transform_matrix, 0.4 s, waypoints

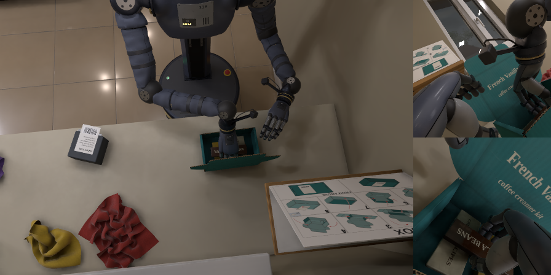R 554 99 36, 3 0 -100, 100 4 3, 36, tips 15 21 124, 21 73 125, 4 73 125, -13 72 122, -27 70 109. L 516 224 133, 71 -46 -54, -45 29 -84, 68, tips 15 -5 125, 21 -88 125, 4 -88 126, -13 -89 122, -27 -91 109. Base. Camera 801 -30 1279, -24 2 -97, 10 100 0
right matrix: -0.038 0.999 0.033 0.554 0.999 0.038 0.003 0.099 0.001 0.033 -0.999 0.036; gripper: 0.036; thumb: 0.015 0.021 0.124; index: 0.021 0.073 0.125; middle: 0.004 0.073 0.125; ring: -0.013 0.072 0.122; little: -0.027 0.070 0.109
left matrix: -0.542 -0.450 0.710 0.516 -0.841 0.291 -0.457 0.224 0.000 -0.844 -0.536 0.133; gripper: 0.068; thumb: 0.015 -0.005 0.125; index: 0.021 -0.088 0.125; middle: 0.004 -0.088 0.126; ring: -0.013 -0.089 0.122; little: -0.027 -0.091 0.109
base: 0.000 0.000 0.000

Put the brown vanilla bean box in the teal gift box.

right matrix: -0.037 0.999 0.033 0.555 0.999 0.037 0.002 0.098 0.001 0.033 -0.999 0.036; gripper: 0.046; thumb: 0.015 0.016 0.124; index: 0.021 0.078 0.125; middle: 0.004 0.079 0.125; ring: -0.013 0.078 0.122; little: -0.027 0.076 0.109
left matrix: -0.542 -0.450 0.710 0.516 -0.841 0.291 -0.457 0.224 -0.001 -0.844 -0.536 0.133; index: 0.021 -0.087 0.125; middle: 0.004 -0.088 0.125; little: -0.027 -0.090 0.109
